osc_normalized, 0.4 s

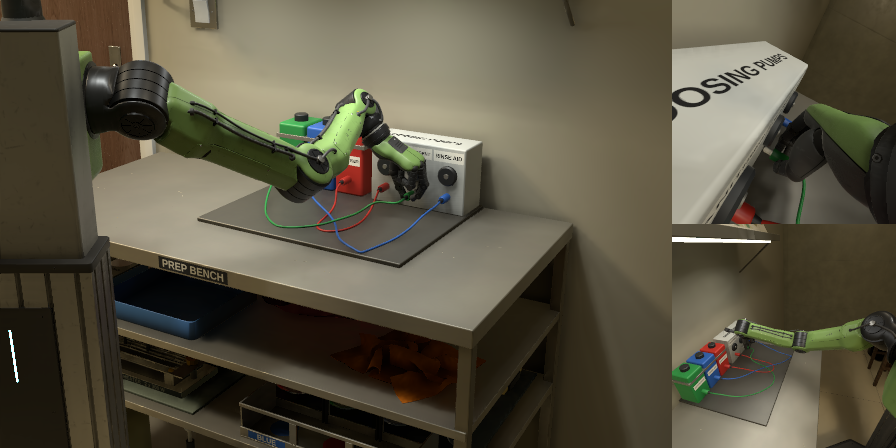R 471 -648 55, 15 -11 -98, -47 -88 3, 11, tips 15 31 124, 23 58 125, 7 57 124, -10 44 56. Base. Camera -1331 -491 654, 94 0 -35, 0 -100 0

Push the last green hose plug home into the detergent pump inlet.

[0.059, -0.028, 0.000, 0.032, -0.032, 0.000, 1.00, -0.011, 0.003, 0.005, 0.000, 0.000, 0.000, 0.000, 0.000, 0.000, 0.000, 0.000, 0.000, 0.000, 0.000, 0.000]
